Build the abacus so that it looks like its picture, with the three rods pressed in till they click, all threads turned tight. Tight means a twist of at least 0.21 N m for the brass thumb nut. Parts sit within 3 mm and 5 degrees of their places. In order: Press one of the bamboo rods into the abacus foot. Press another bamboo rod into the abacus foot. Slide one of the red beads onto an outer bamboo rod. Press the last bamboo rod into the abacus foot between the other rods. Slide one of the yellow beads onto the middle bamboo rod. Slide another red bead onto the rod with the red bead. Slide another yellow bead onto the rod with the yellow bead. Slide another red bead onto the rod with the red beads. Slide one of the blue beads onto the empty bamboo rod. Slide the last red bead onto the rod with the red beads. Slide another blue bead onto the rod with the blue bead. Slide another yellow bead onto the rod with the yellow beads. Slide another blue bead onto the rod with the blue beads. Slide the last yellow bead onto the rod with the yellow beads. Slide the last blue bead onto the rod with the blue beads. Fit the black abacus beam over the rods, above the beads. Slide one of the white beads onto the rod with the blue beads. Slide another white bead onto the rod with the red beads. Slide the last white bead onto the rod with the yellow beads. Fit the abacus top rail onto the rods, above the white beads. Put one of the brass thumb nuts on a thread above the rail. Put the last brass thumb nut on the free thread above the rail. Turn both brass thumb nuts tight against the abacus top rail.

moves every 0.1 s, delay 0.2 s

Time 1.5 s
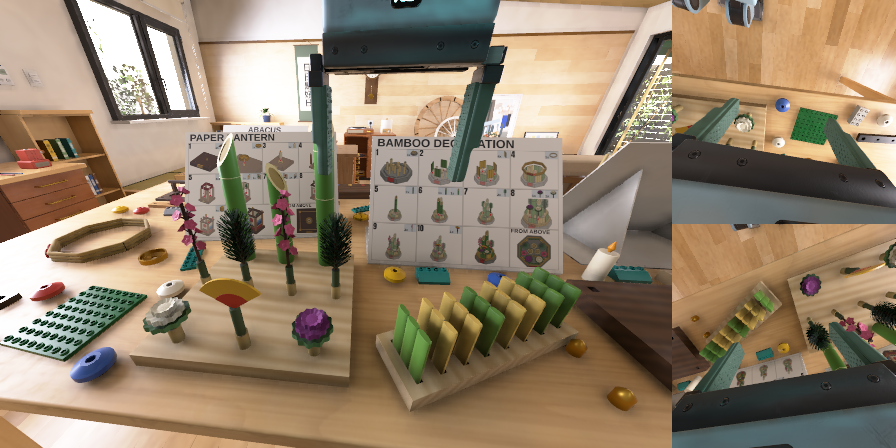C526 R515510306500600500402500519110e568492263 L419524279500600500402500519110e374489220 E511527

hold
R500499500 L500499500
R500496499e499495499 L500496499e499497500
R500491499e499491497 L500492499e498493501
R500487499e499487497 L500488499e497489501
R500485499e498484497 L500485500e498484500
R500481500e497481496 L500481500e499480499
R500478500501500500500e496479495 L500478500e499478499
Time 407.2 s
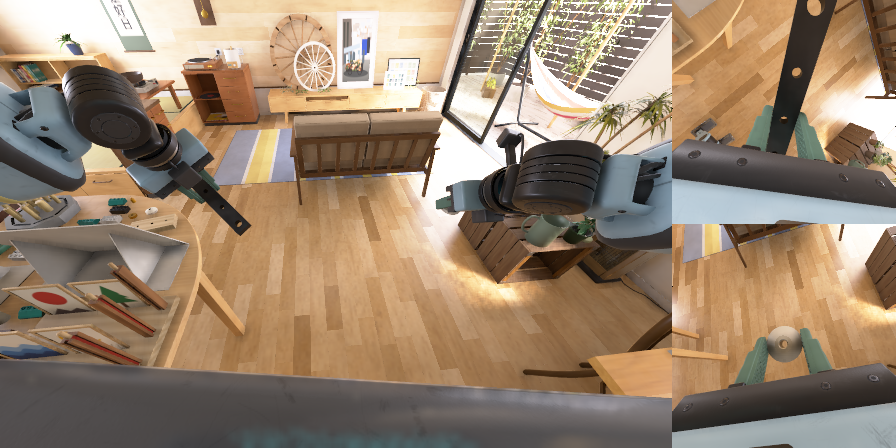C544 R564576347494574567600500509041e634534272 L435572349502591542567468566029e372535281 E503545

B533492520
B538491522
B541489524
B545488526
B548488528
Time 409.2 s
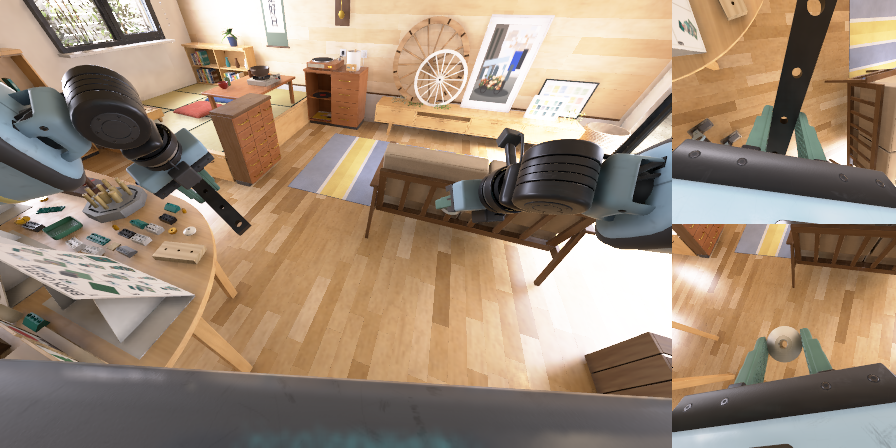C544 R564576347494574567600500509041e634534272 L435571349502591542567468566029e372535281 E503545

B574483544
B573483543
B573483543
B571483542
B571483542
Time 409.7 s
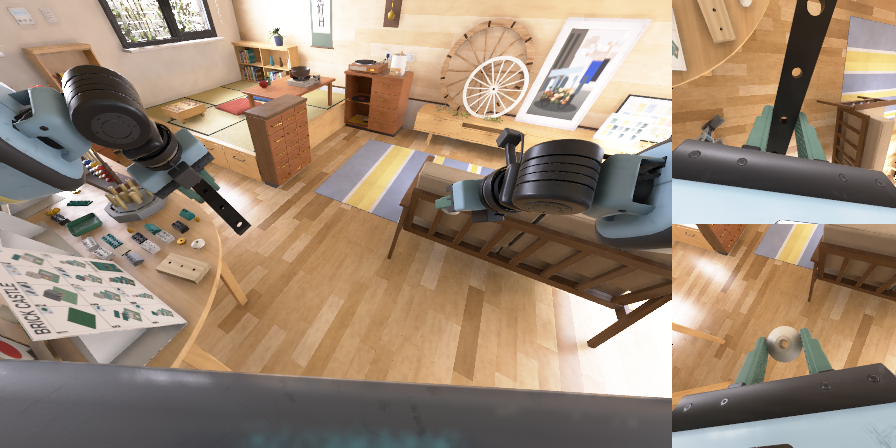C544 R564576347494574567600500509041e634534272 L435572349502591542567468566029e372535281 E503545

B568483540
B567484540
B565485538
B563485537
B560485536
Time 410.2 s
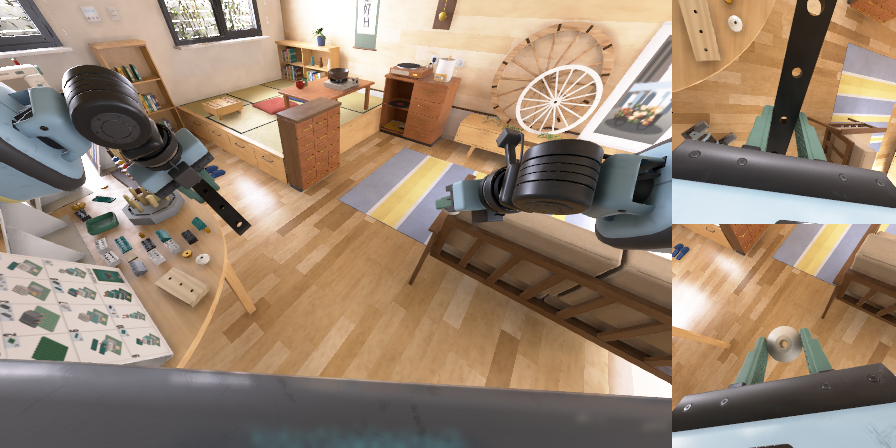C544 R564577347494574567600500509041e634534272 L435572349502591542567468566029e372535280 E503545

B558486534
B555486532
B551487530
B548488529
B545489527
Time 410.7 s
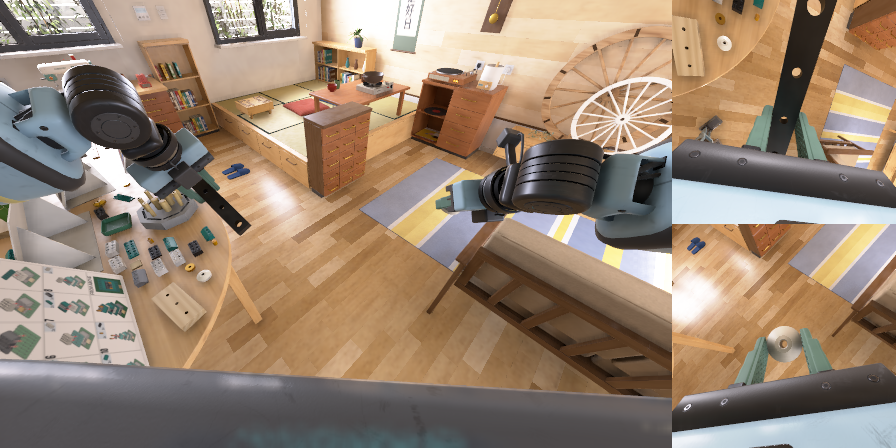C544 R564577347494574567600500509041e634534272 L435572349502591542567468566029e372535280 E503545

B541490525
B538490522
B534491520
B530492517
B525493515
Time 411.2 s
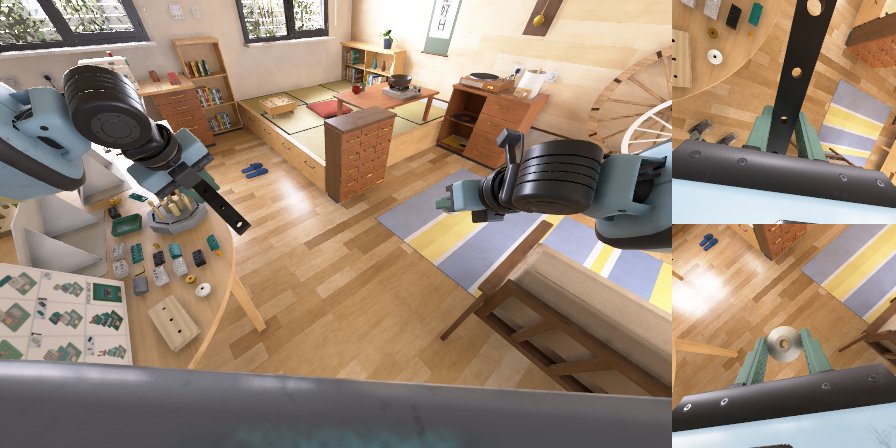C544 R564577347494574567600500509041e634534272 L435572349502591542567468566029e372535280 E503545

B521494513
B517496511
B513497507
B509498505
hold
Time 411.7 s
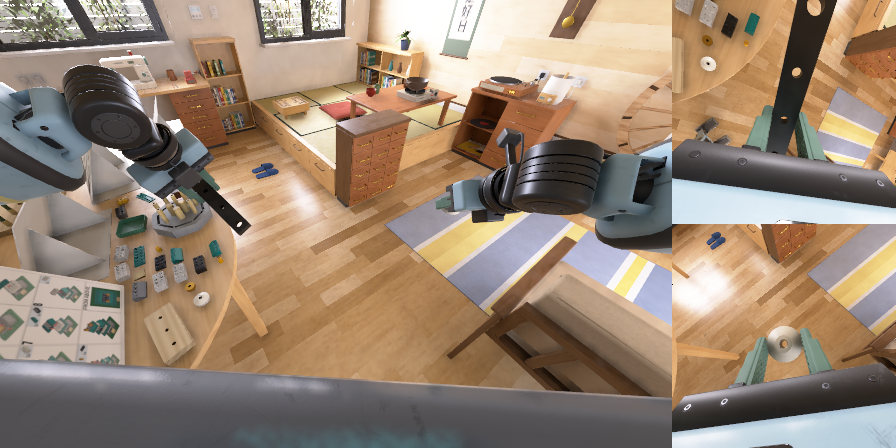C544 R564577347494574567600500509041e634534272 L435572349502591542567468566029e372535280 E503545

B503500501
B506500500
B512499500
B519499500
B526499500
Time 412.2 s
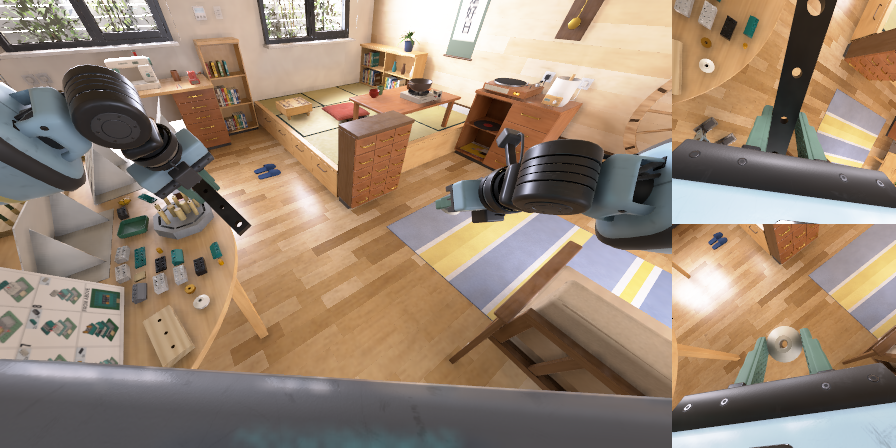C544 R564576347494574567600500509041e634534273 L435571349502591542567468566029e372535281 E503545

B531499500
B536499501
B541500501
B547500501
B551499500
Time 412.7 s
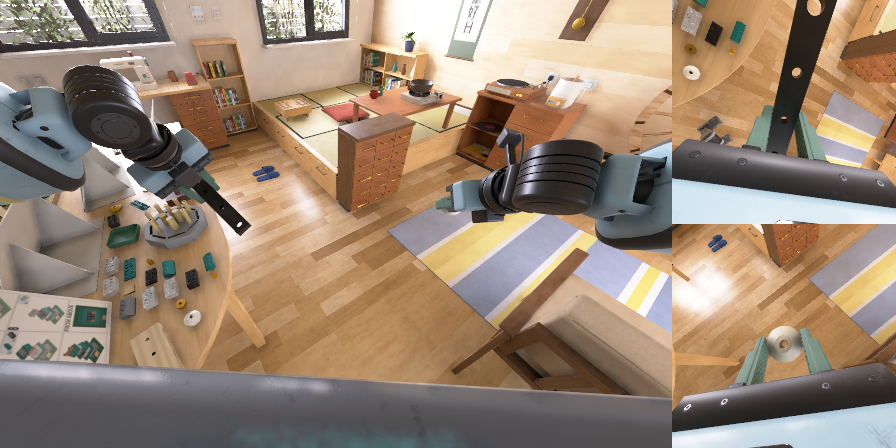C544 R564576347494574567600500509041e634534272 L435572349502591542567468566029e372535281 E503545

B555498501
B559498501
B563499501
B565499500
B569499501
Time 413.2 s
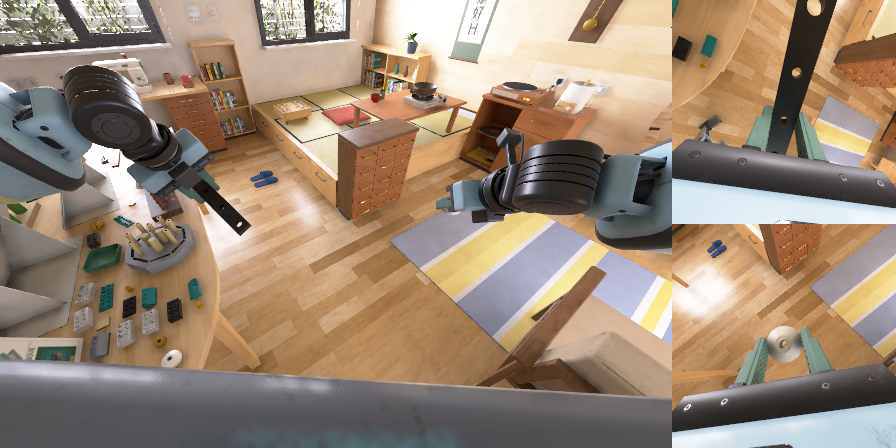C544 R564576347494574567600500509041e634534273 L435571349502591542567468566029e372535281 E503545

B570499501
B572498501
B574498501
B575498501
B575499501
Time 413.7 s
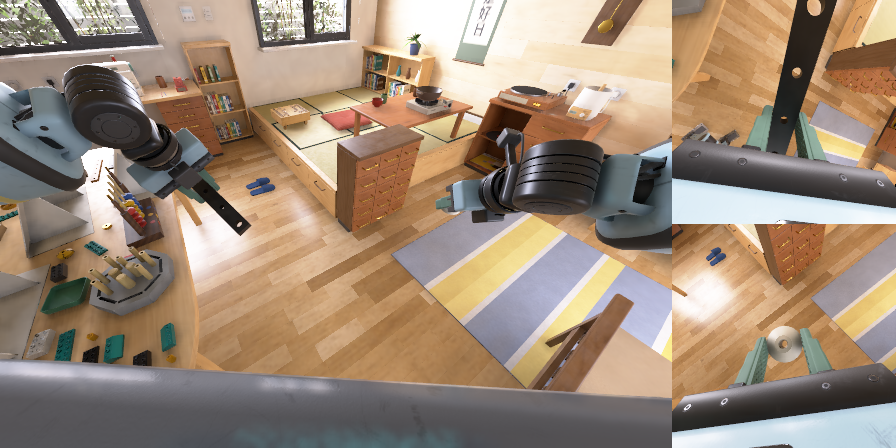C544 R564577347494574567600500509041e634534276 L435572349502591542567468566029e372535284 E503545

B574499501
B573499501
B571498501
B570498501
B568499501
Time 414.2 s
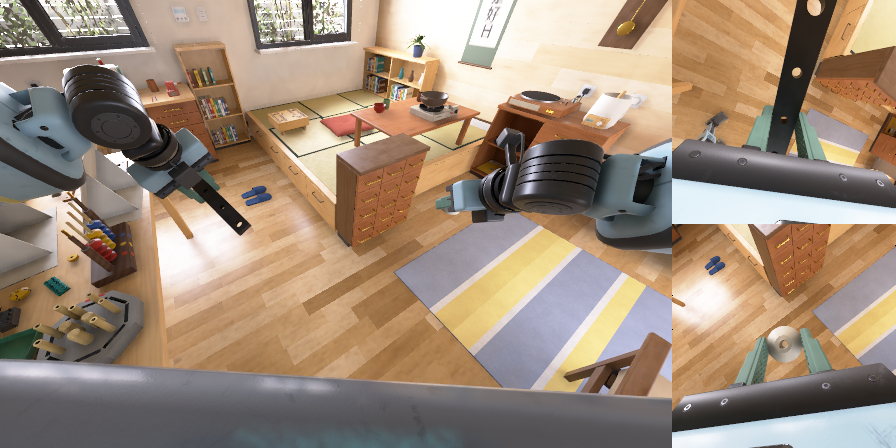C544 R564577347494574567600500509041e634534272 L435572349502591542567468566029e372535280 E503545

B566499501
B562499501
B559499501
B555499501
B550498500
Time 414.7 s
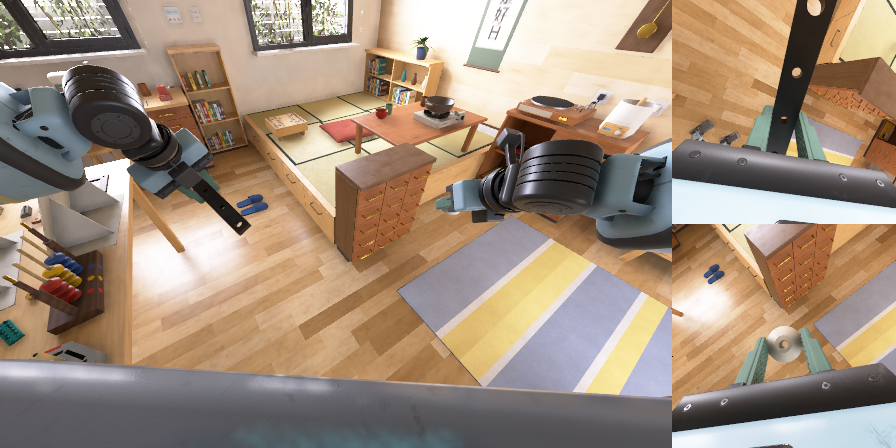C544 R564577347494574567600500509041e634534272 L435572349502591542567468567029e372535280 E503545

B545499500
B540499500
B534499501
B529499501
B524500500
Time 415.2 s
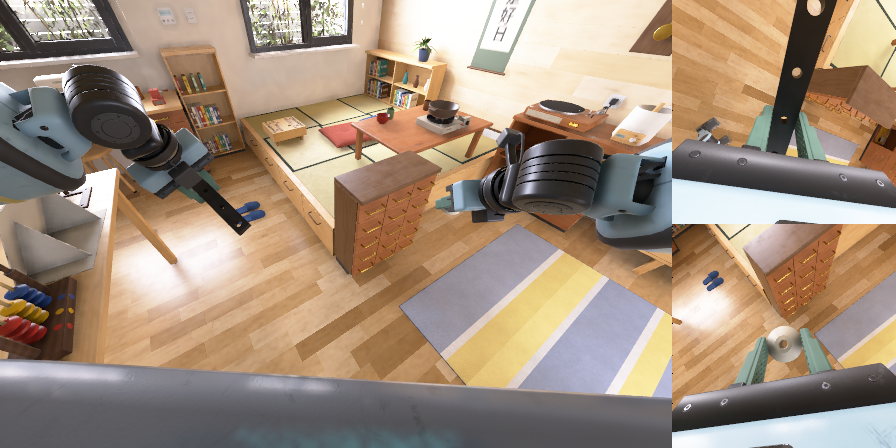C544 R564577347494574567600500509041e634534272 L435572349502591542567468567029e372535280 E503545

B518500500
B512500500
hold
B503500502
B505500507
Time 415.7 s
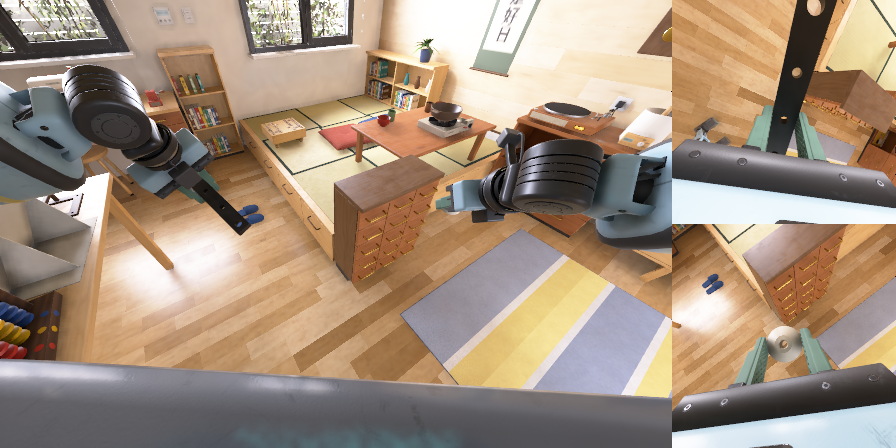C544 R564577346494574567600500509041e634534272 L435572349502591542567468567029e372535280 E503545

B509501514
B514502520
B518503527
B522504533
B527504539
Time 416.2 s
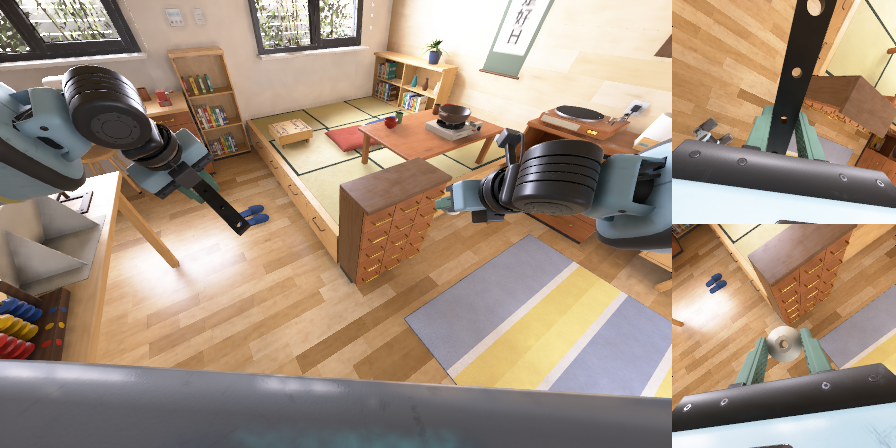C544 R564576347494574567600500509041e634534273 L435571349502591542567468566029e372535281 E503545

B531505544
B534506550
B537507556
B540507561
B543508565
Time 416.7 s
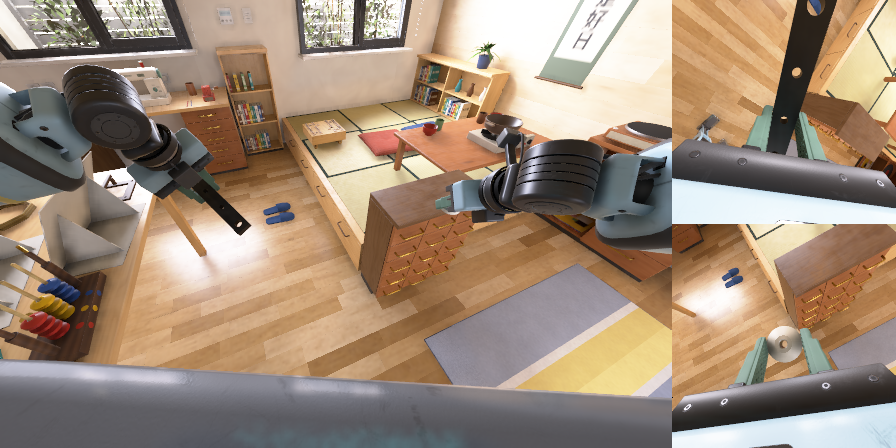C544 R564577347494574567600500509041e634534272 L435571349502591542567468566029e372535281 E503545

B546509568
B549509573
B550510576
B552511578
B554511580
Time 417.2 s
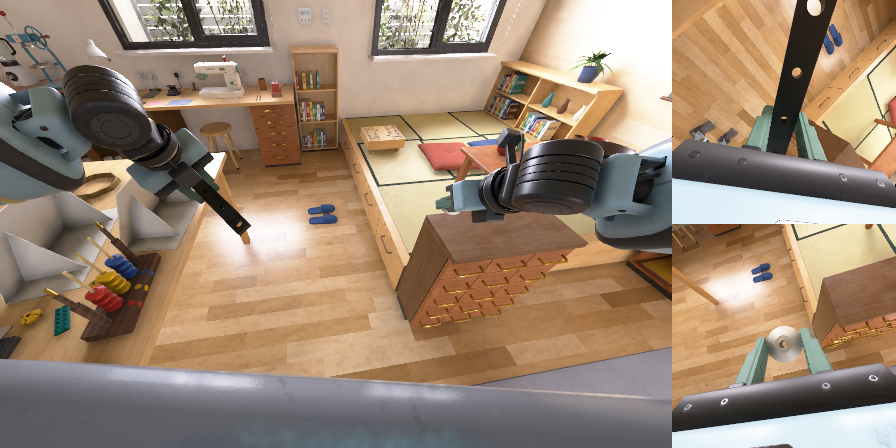C544 R564576347494574567600500509041e634534272 L435571349502591542567468566029e372535281 E503545

B556511584
B556511585
B557512585
B557512586
B557512586
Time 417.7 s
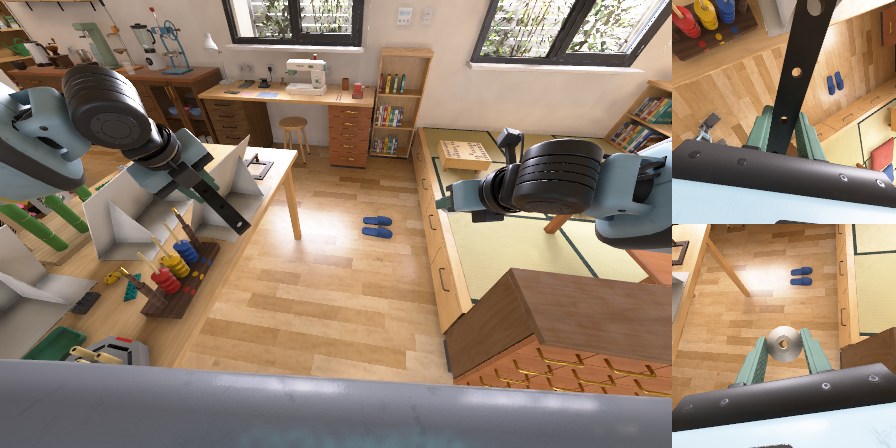C544 R564577347494574567600500509041e632534279 L435572349502591542567468566029e370535279 E503545

B557512585
B556511584
B554511582
B553511580
B551510577
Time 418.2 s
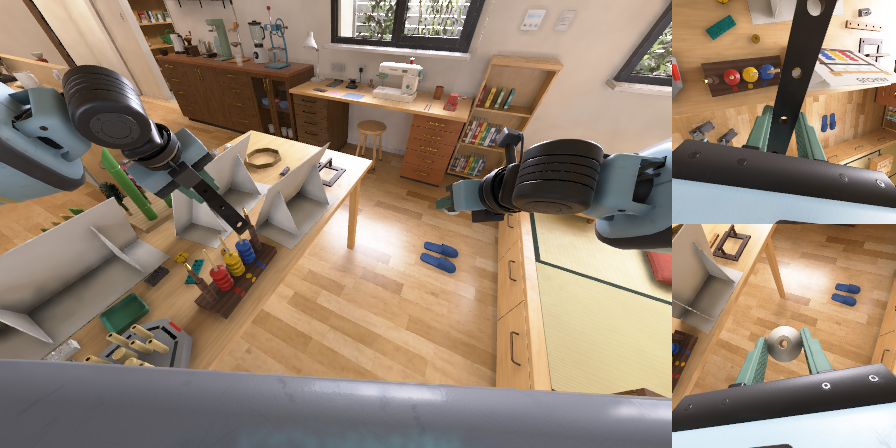C544 R564577347494574567600500509041e634534272 L435572349502591542567468566029e372535280 E503545

B550509575
B548509571
B545509567
B542508563
B539507558
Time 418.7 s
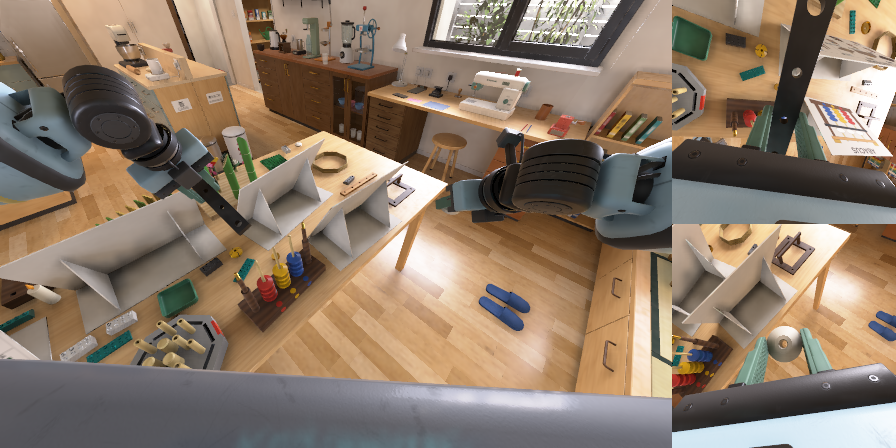C544 R564577347494574567600500509041e634534272 L435572349502591542567468566029e372535280 E503545

B535506553
B532505548
B528504542
B524504536
B520503530
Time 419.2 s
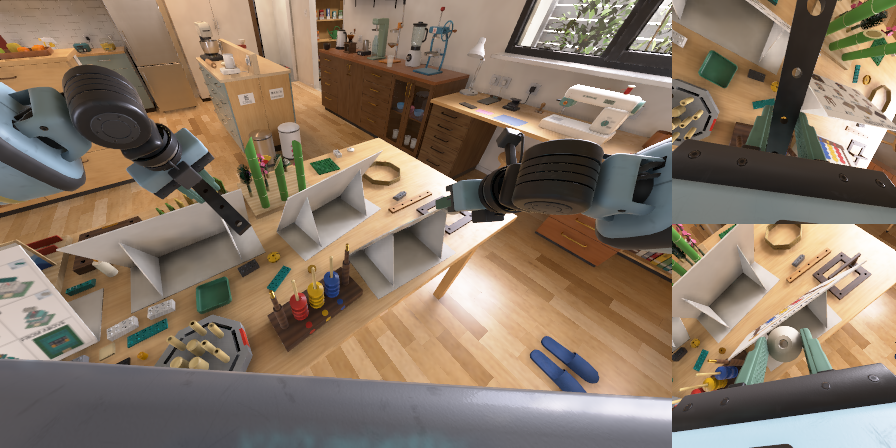C544 R564577347494574567600500509041e634534272 L435572349502591542567468566029e372535280 E503545

B516502524
B511502517
B507501510
hold
hold
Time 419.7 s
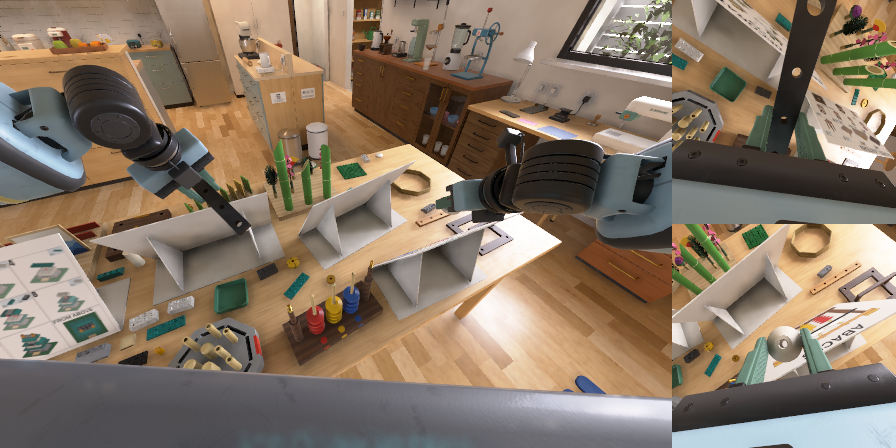C544 R564577347494574567600500509041e634534272 L435572349502591542567468566029e372535280 E503545

hold
L519506490498513503500
L538513481496526506500
L547516476495530507500
L547516476495530507500
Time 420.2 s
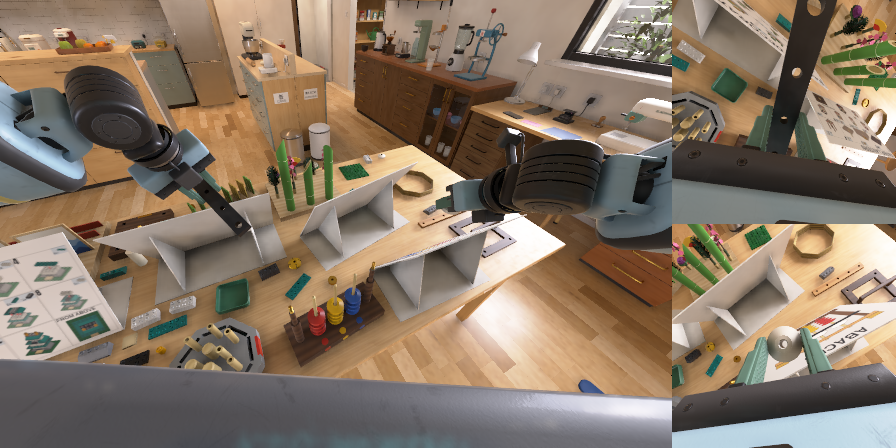C544 R564576347494574567600500509041e634534272 L438572347504591541572470562029e373535282 E503545

L546516475495531506500e521499522
L545516475495531506500e524498523
L544516476495531507500e529500525
L544518476495530507500e531503525
L543521476495530506500e534505524
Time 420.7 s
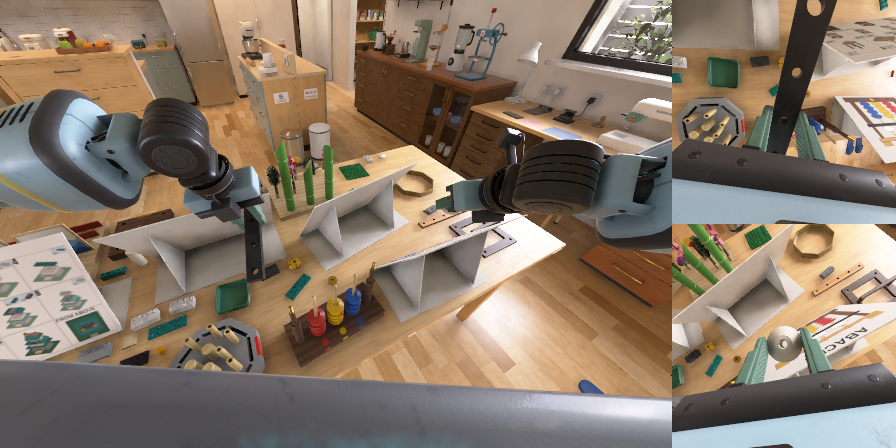C544 R564576347494574567600500509041e634534272 L462581334511595528598485514029e383535293 E503545

L542522477495530506500e536506524
L541523477496531507500e540507523
L540524477496531507500e543509521
L540523478495530506500e545509518
L539525478495530506500
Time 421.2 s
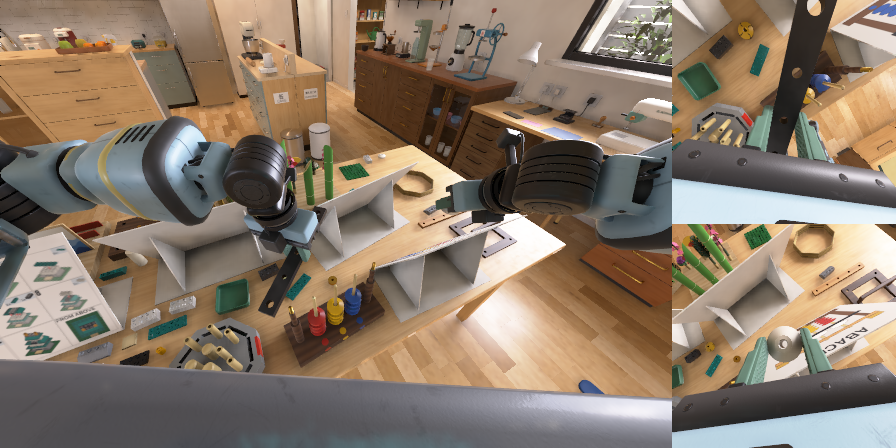C544 R564577347494574567600500509041e634534272 L485593321510599513591496459029e403538307 E503545

L540524478495530507500
L537523479496528506500
L523514487497518503500
L508504495
L500500500500500500500
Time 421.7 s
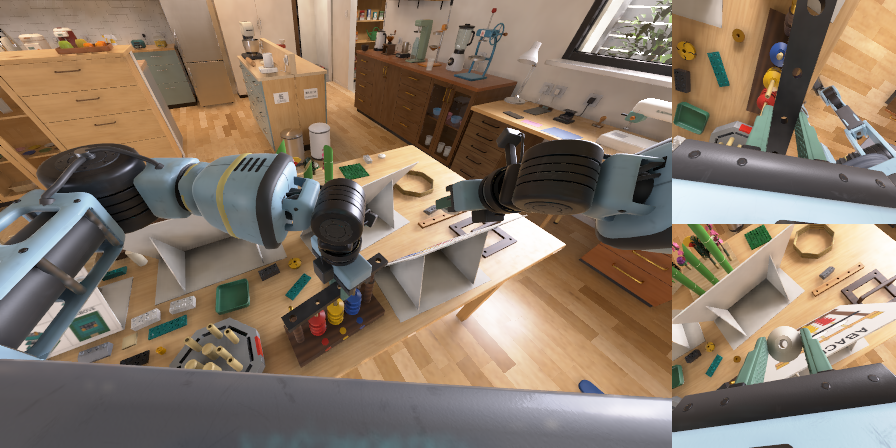C544 R564577347494574567600500509041e634534272 L506606309501600501555500417029e429544315 E503545

L499500500
L498500502
L494501509
L488502517
L485503520
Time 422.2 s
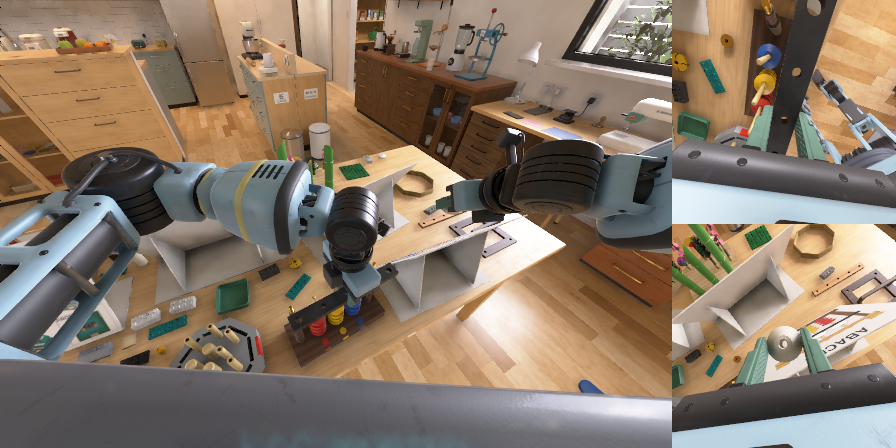C544 R564576347494574567600500509041e634534272 L508607308500600500550500414029e431545315 E503545

L486504519
L491508512
L497512504
L500513501
L500512500
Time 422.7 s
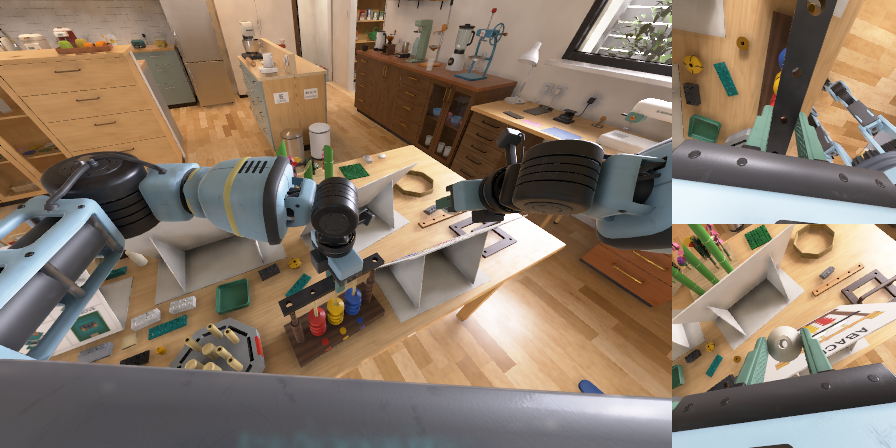C544 R564576347494574567600500509041e634534272 L502609317500600500551500414029e425546314 E503545

L500512500e501503500
L500512500
L500512500
L500515500
L499523500
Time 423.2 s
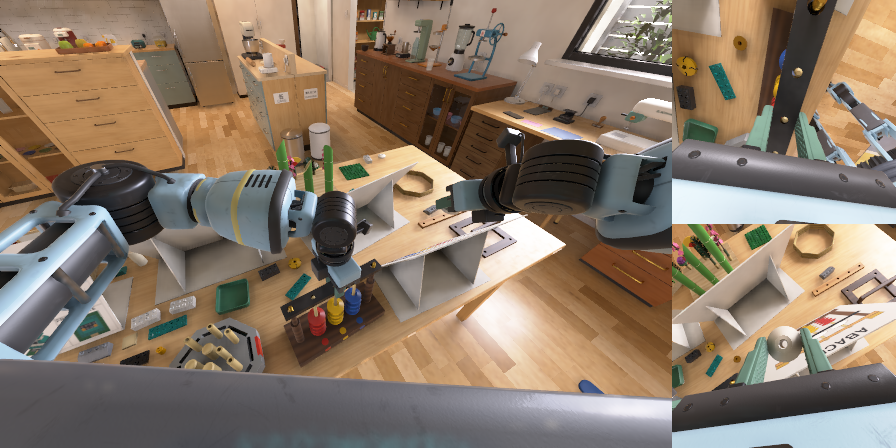C544 R564576347494574567600500509041e634534272 L502616317500600500551500414029e426549314 E503545

L499529500
L499526500
L499518500
L499509500
hold
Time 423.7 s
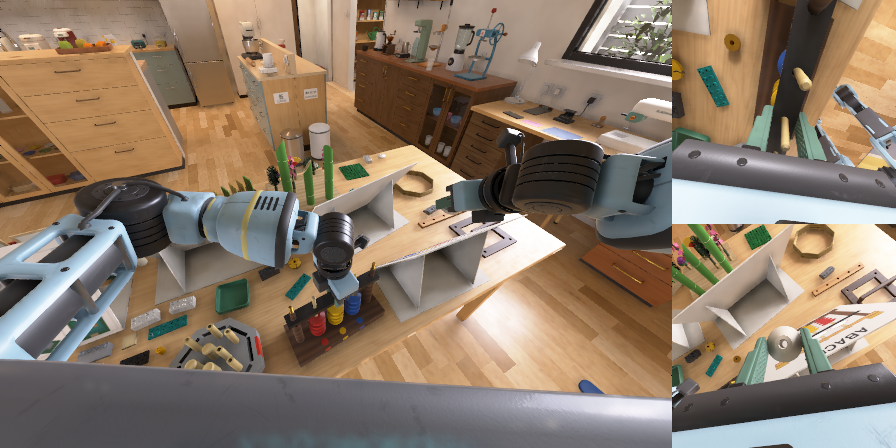C544 R564577347494574567600500509041e634534272 L502628317500600500551500414029e426556313 E503545

hold
L499502500500500501515
hold
hold
hold
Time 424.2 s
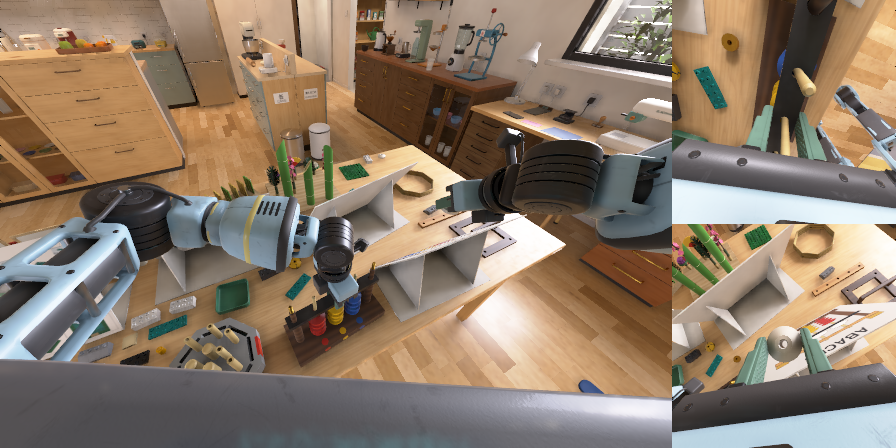C544 R564577347494574567600500509041e634534272 L502630317500600500551500414030e426557313 E503545

R497500498500499500500 L500496500
R481500489499496500500 L500477500
R464501480497492499500 L500456500
R456503476496491498500 L499446501e494468502
R456507475496490499500 L495449503501498499516e490469500
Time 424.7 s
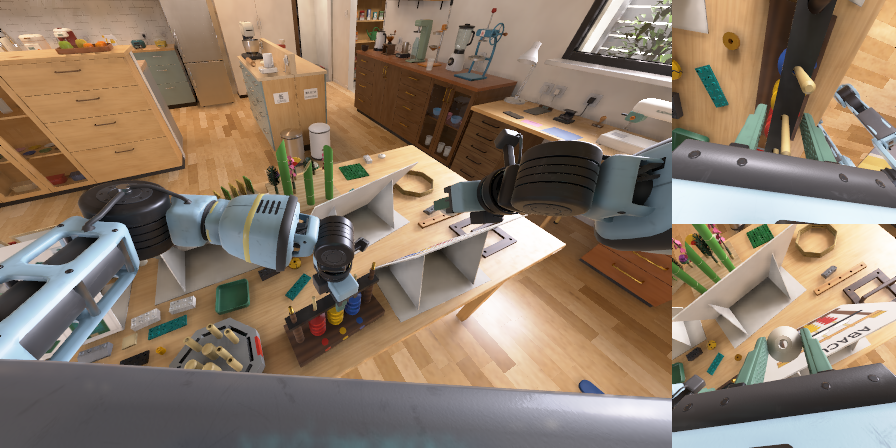C544 R561577345492574566599500512041e633534273 L502626317500600500550500414044e426555313 E503545

R459513476496490499500 L483459512506492496500
R463520479497490499500 L471471520511486492500
R465528481497490499500 L463476525513482490500
R467534482496490499500 L462477527513482490500
R470537482496490499500 L462477527514482491500
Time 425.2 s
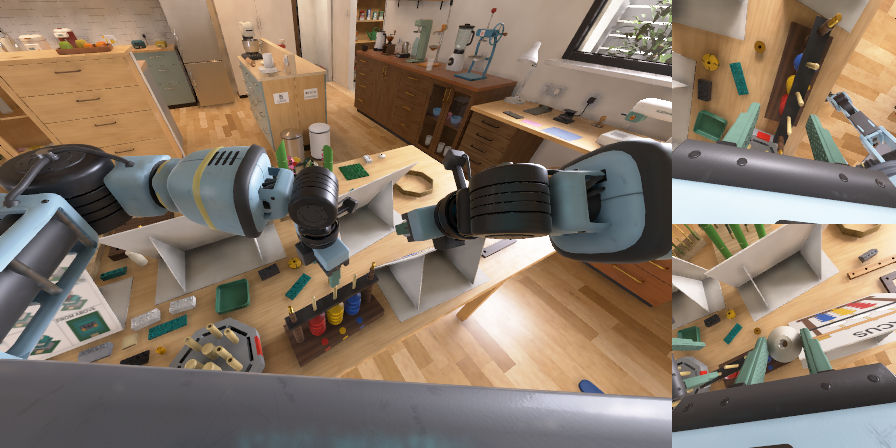C544 R538582332483579559596499529041e623533285 L495603322505599509560504420060e414542312 E503545

R471539483496490500500e479518518 L461477527514482491500
R471539483497490500500 L461477527514482491500
R472536483497491499500 L460477527514482491500
R483522489498494499500 L459476527514482491500e467497472
L460476527514482491500e470497472
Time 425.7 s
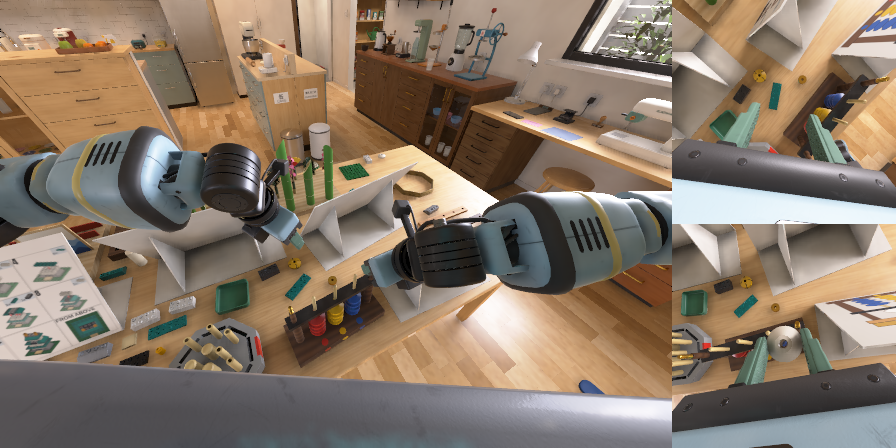C544 R522602323474583550588500547041e612542295 L474590336515591538584508447060e390539299 E503545

L460476527514482490500
R501501500 L462478524513483491500
L476487515508489495500
L492496505
L500500501
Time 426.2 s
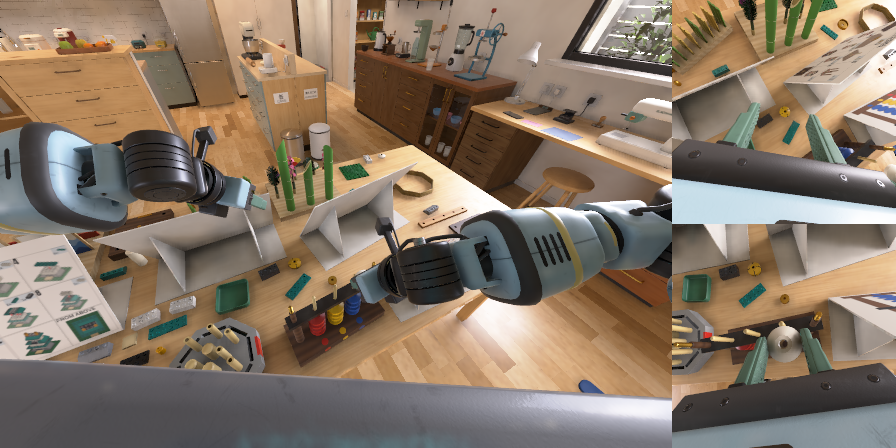C544 R518608320472584547586500551041e608546298 L453577351513576564598501479060e374539285 E503545

hold
hold
hold
hold
R499500501
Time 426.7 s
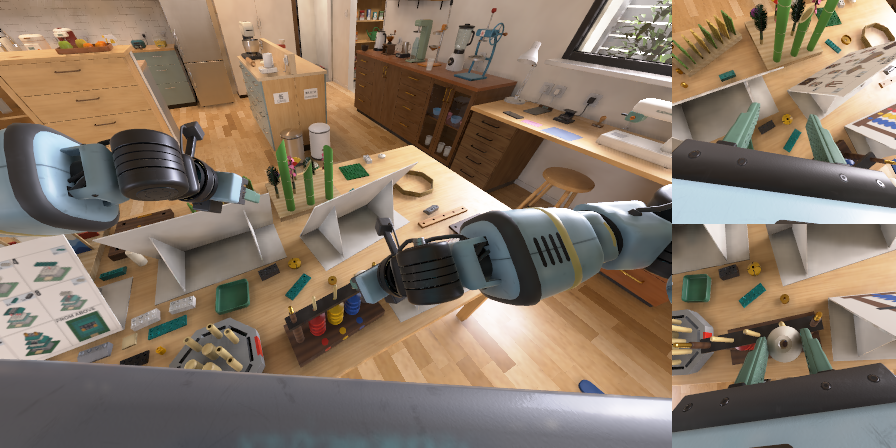C544 R518608320472584547586500551041e608546298 L451576352512574566598501482060e374539283 E503545

hold
hold
hold
R493501511
R486502521
R489507516
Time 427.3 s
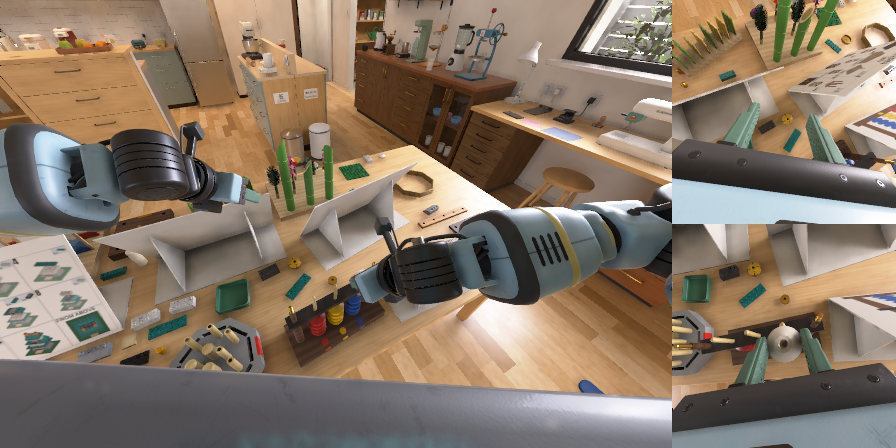C544 R517608320472584547586500551041e608546298 L451576352512574566598501482060e374539283 E503545

R496513506
R500521501
R501527500
R500530500
R499527500500500500510
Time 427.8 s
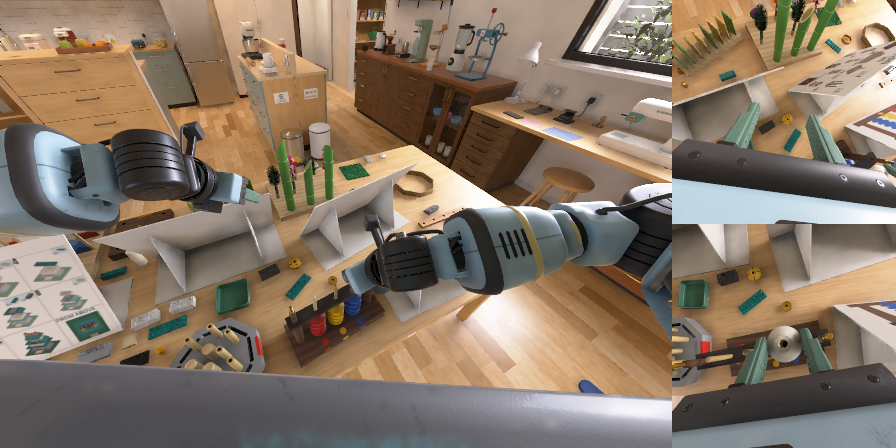C544 R514613327472584547586500551041e603549300 L451576352512574566598501482060e374539284 E503545

R500516499
hold
L500499500
R500500500
hold
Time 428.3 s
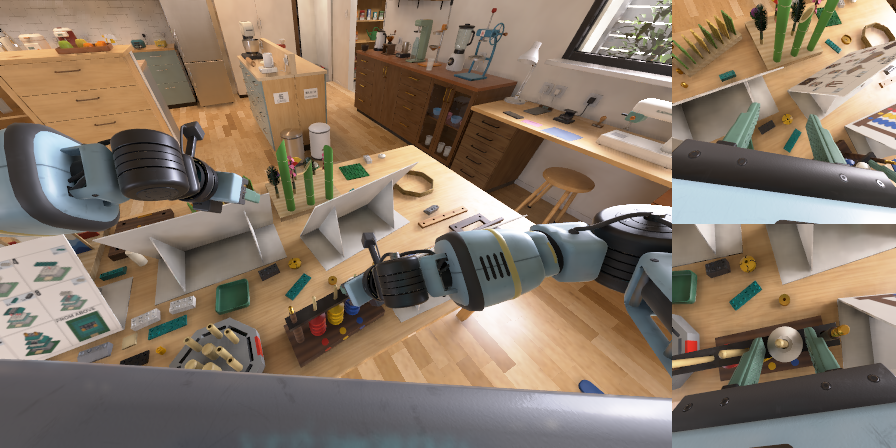C544 R514624326472584547586500551051e602556300 L451576352512574566598501482060e374539283 E503545

hold
hold
R506481490
R512463481
R513453480501502500500
R510453486501504501508
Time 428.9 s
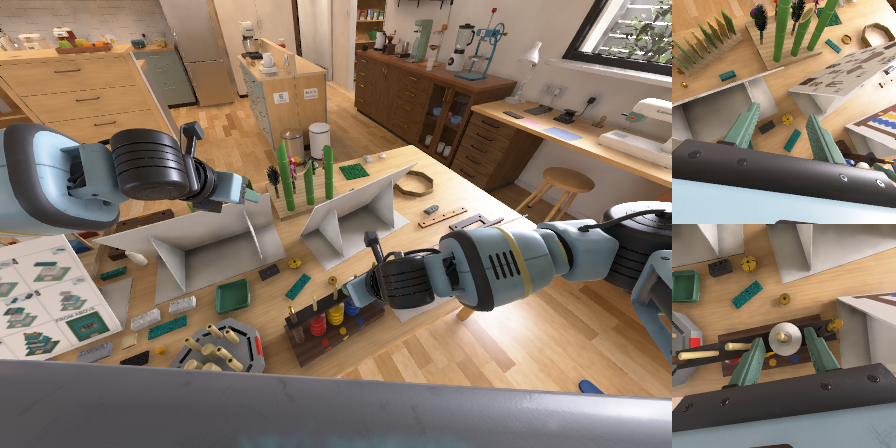C544 R515619323472584547586500551051e604554299 L451576352512574566598501482060e374539283 E503545

R507451495502506501500
R508452502502509501500
R515460510503509501500
R525470516503509500500
R536478523503509501500
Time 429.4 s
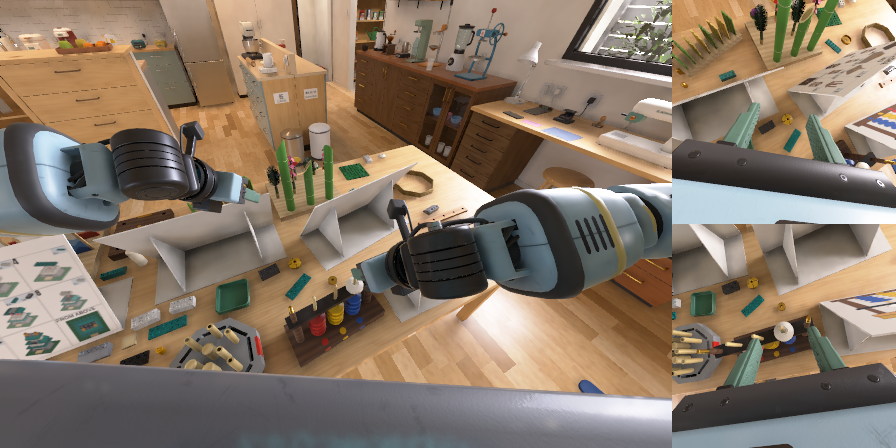C544 R520596319475582552590500543059e609540297 L451576352512574566598501482060e374539283 E503545

R542484527503509501500
R544488528503509501500
R544487529503509501500e527496473
R545487529503509501500e524496473
R545487528503509501500
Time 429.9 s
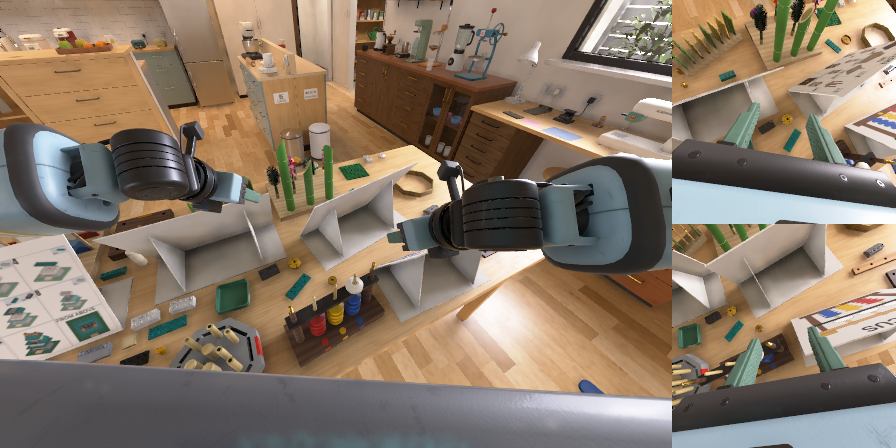C544 R541583333484578560597500526059e623535286 L451576352512574566598501482060e374539283 E503545

R545488527503509501500
R542489526503509501500 L500501500
R526493516503506500500
R509497506
hold
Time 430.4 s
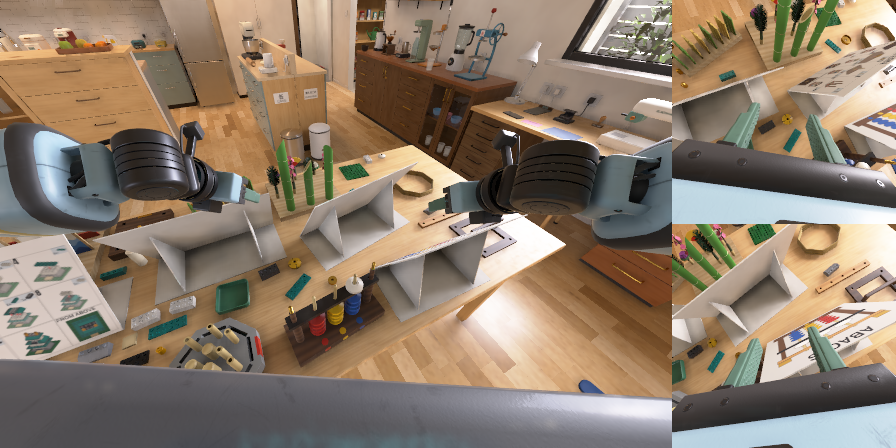C544 R564577347492575566599501510059e634535273 L451576352512574566598501482060e374539283 E503545

hold
B500500501
B498502505
B493506511
B486511519
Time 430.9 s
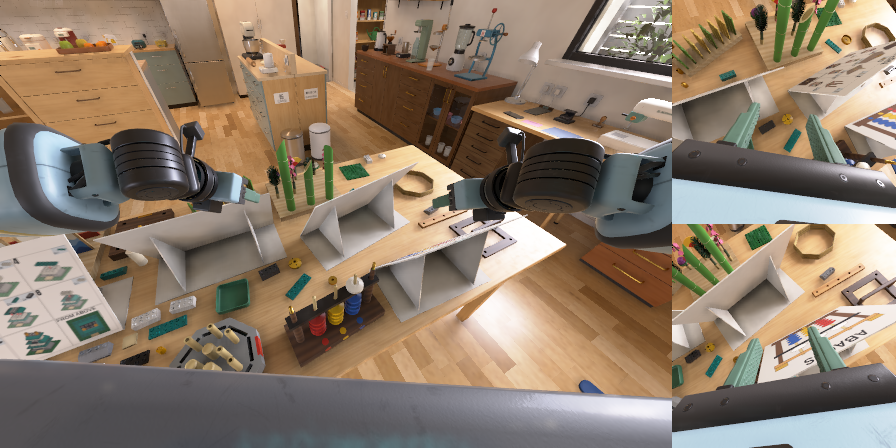C544 R565577348493574567600500510059e634535272 L451576352512574566598501482060e374539284 E503545

B480515528
B475519536
B471522542
B466525549
B461528555
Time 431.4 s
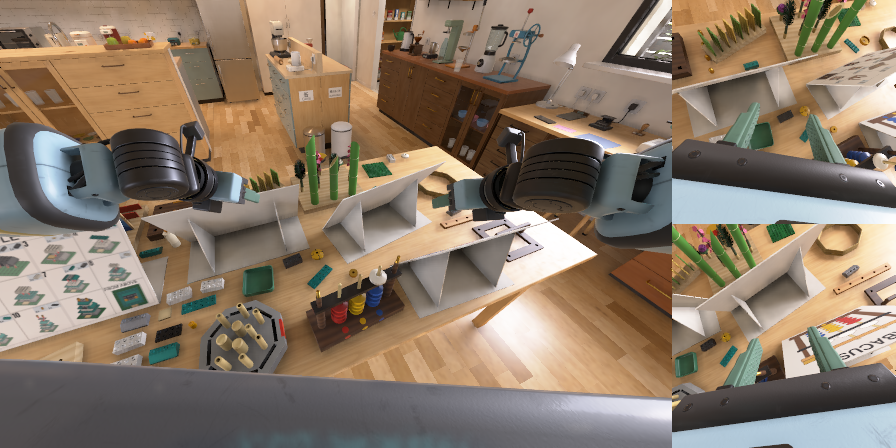C544 R565577348493574567600500510059e636535271 L451576352512574566598501482060e376539287 E503545

B458530560
R499498497500500500500 B455531563
B453533566
B451535569
B450535571
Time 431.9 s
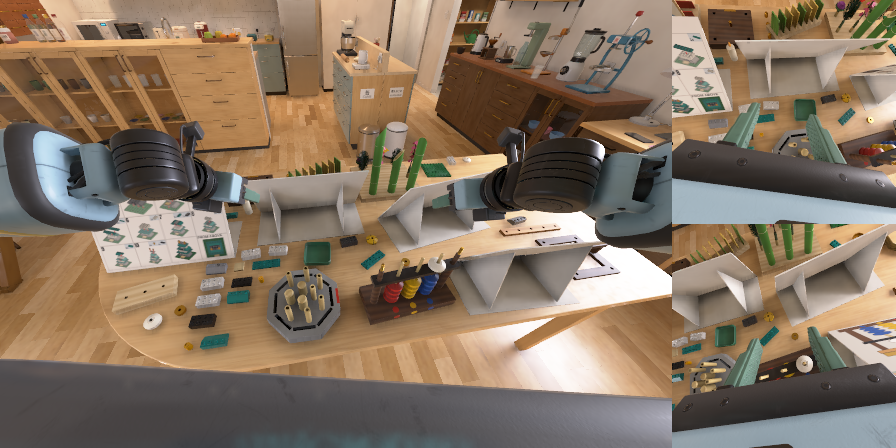C544 R565577347493574566600500510059e638535271 L451576352512574566598500482060e378539289 E503545

B450535570
B451534569
B451534569
B453533566
B456531563
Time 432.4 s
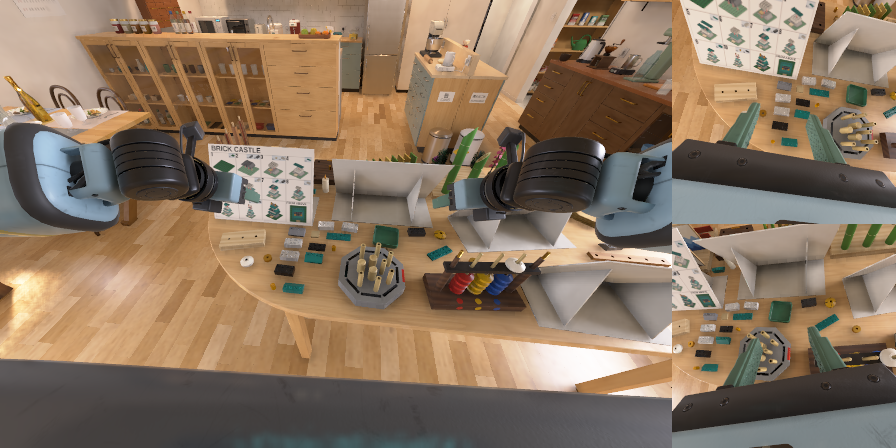C544 R565577348493574567600500510059e638535271 L451576352512574566598500482060e378539289 E503545

R500500500 B460529557
B464526552
B468524546
B472520540
B477517532
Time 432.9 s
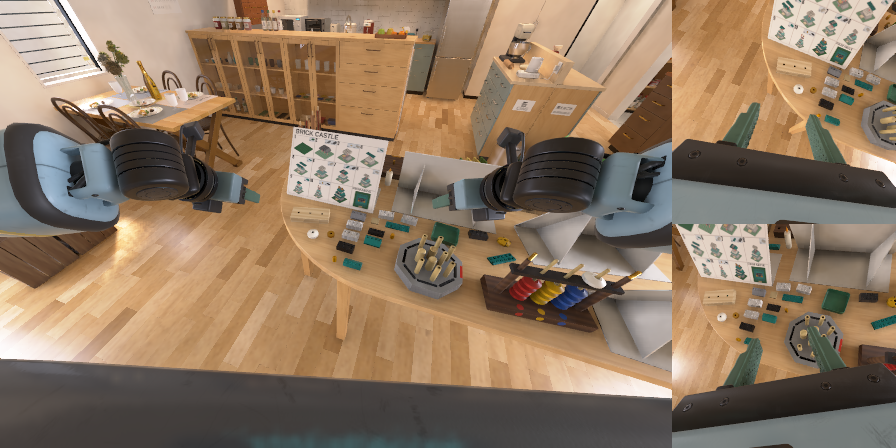C544 R565577348493574567600500510059e637535271 L451576352512574566598500482060e376539287 E503545

B483513525
B489509517
B495504509
B501503503
B507505504
